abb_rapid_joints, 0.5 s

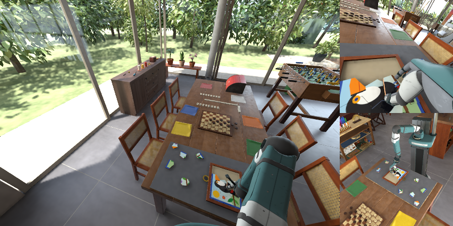R joints 31 64 121 -39 35, 454 -201 816, 22 28 -94, 51 -85 -13, 31, tips 15 14 124, 16 77 125, 6 44 63. Torso joints 778. Base. Camera 26 183 1744, 79 9 -61, 11 -99 0
MoveAbsJ [31.1,63.9,121.4,-39.3,35.4], vmax, fine, tool0;
g_MoveTo 31.5;
Set_thumb [15.4,14.0,124.3];
Set_index [15.7,77.1,125.4];
Set_middle [6.1,43.9,62.9];
Set_torso [778.4];
Set_base [0.0,0.0,0.0];

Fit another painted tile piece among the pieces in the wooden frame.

MoveAbsJ [31.6,67.1,120.6,-43.0,40.1], vmax, fine, tool0;
g_MoveTo 31.7;
Set_thumb [15.9,13.0,124.3];
Set_index [15.6,77.7,125.5];
Set_middle [6.1,44.9,62.9];
Set_base [0.1,0.0,0.0];
